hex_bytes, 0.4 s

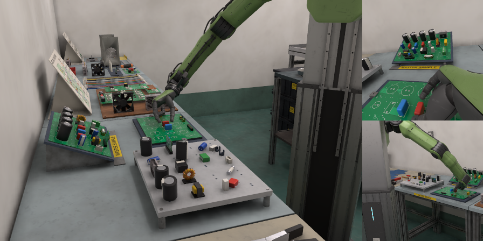R -72 414 1209, 19 72 -67, -95 -3 -30, 21, tips 16 21 125, 17 71 126, 7 44 64, -10 43 57. Base. Camera 414, -1 33 94, 100 2 0

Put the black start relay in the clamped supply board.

88681179781D8CE800C387FF80C8007F17F57F47F37F984D8017E983D800800800
